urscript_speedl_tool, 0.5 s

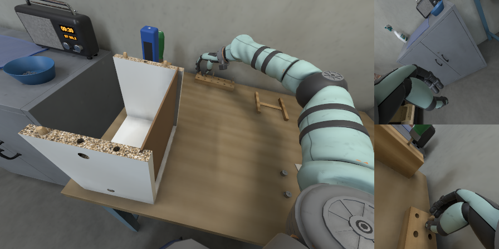R 109 330 628, -18 97 16, -73 -24 64, 15, tips 13 25 104, 20 54 105, 6 53 105. L -693 299 -194, 0 100 -1, 18 -1 -98, 16, tips 12 -25 105, 20 -54 105, 5 -54 105. Base. Head -30 35. Camera 367, 10 74 66, 99 -13 0

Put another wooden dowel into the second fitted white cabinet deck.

speedl(in_tool([0.000, 0.000, 0.001, 0.00, 0.00, 0.00]), a=5) # right
rq_move(230) # right
set_thumb([0.000, 0.008, 0.000]) # right
set_index([0.000, -0.008, 0.000]) # right
set_middle([0.000, -0.008, 0.000]) # right
speedl(in_tool([0.000, 0.000, 0.000, 0.00, 0.00, 0.00]), a=5) # left
rq_move(204) # left
set_thumb([0.000, 0.000, 0.000]) # left
set_index([0.000, 0.000, 0.000]) # left
set_middle([0.000, 0.000, 0.000]) # left
set_base([0.000, 0.000, 0.000])
set_head([0.00, 0.00])
